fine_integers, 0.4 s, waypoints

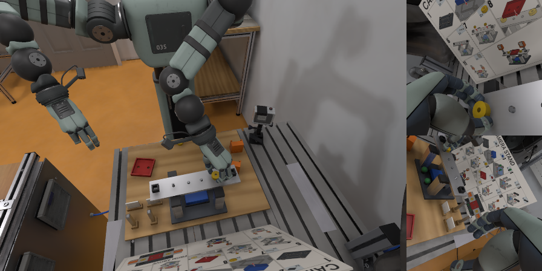R 437 -268 222, 0 -1 -100, 86 51 -1, 44, tips 12 11 105, 20 68 106, 6 68 105, -8 34 55. L 565 50 137, 1 0 -100, -80 -60 -1, 20, tips 13 -23 104, 20 -55 105, 5 -56 105, -8 -34 55. Base. Camera 844 -40 635, -65 13 -75, 20 98 0
43654,-26767,22190,-15587,-27269,133,4442,1226,1105,10470,2012,6779,10583,550,6835,10526,-810,3370,5498,56481,5039,13653,-28025,14045,-93,2007,1257,-2288,10437,2001,-5525,10546,503,-5585,10496,-832,-3355,5502,0,0,0

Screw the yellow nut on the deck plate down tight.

43626,-26588,22255,-15585,-27281,141,4462,1236,1087,10470,2010,6798,10583,547,6842,10522,-812,3369,5509,56463,5069,13558,-28102,13897,-44,11,1594,-5121,9289,1749,-4115,10003,508,-4322,9943,-832,-3357,5173,-1,-4,0
